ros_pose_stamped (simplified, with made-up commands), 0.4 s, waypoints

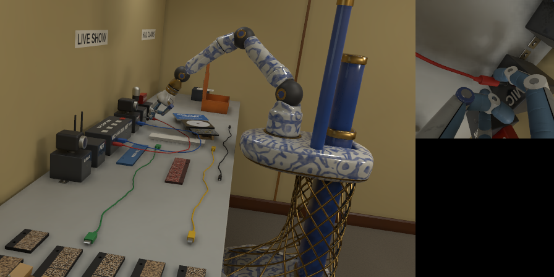R 650 -197 44, 45 -4 -89, 89 -4 46, 34, tips 0 28 102, 21 11 145, -20 12 147. Base. Camera 254 1697 508, 7 -96 -27, -99 -10 12
pose: {position: {x: 0.6500, y: -0.1971, z: 0.0436}, orientation: {x: 0.704, y: 0.670, z: 0.155, w: 0.176}}
gripper: {position: 0.0338}
thumb: {thumb_x: 0.0000, thumb_y: 0.0282, thumb_z: 0.1022}
index: {index_x: 0.0208, index_y: 0.0108, index_z: 0.1452}
middle: {middle_x: -0.0200, middle_y: 0.0115, middle_z: 0.1467}
base: {forward: 0.0000, left: 0.0000, turn_left: 0.000}

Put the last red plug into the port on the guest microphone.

pose: {position: {x: 0.6503, y: -0.1975, z: 0.0436}, orientation: {x: 0.703, y: 0.672, z: 0.158, w: 0.174}}
gripper: {position: 0.0320}
thumb: {thumb_x: 0.0000, thumb_y: 0.0282, thumb_z: 0.1010}
index: {index_x: 0.0189, index_y: 0.0109, index_z: 0.1467}
middle: {middle_x: -0.0190, middle_y: 0.0105, middle_z: 0.1467}
base: {forward: 0.0000, left: 0.0002, turn_left: 0.000}
